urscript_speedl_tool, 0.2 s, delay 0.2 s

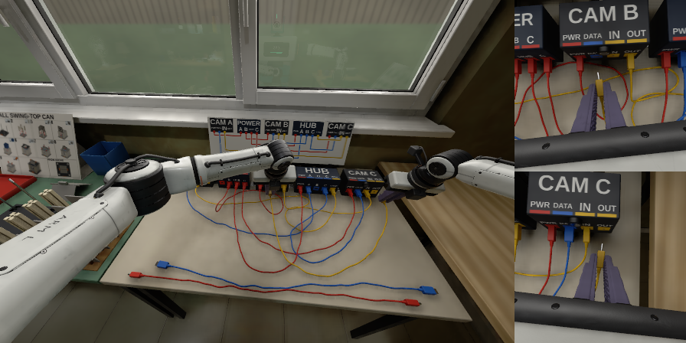R 476 491 422, 7 92 38, 98 1 -19, 12. L 50 489 456, -2 92 38, 100 1 2, 12. Base. Camera 567, 0 65 76, 100 0 0

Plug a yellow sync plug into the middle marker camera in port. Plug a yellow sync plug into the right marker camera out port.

speedl(in_tool([0.013, 0.003, 0.066, 0.00, 0.02, -0.03]), a=5) # right
rq_move(255) # right
speedl(in_tool([0.010, 0.011, 0.073, 0.00, 0.00, 0.00]), a=5) # left
rq_move(255) # left
set_base([0.000, 0.000, 0.00])
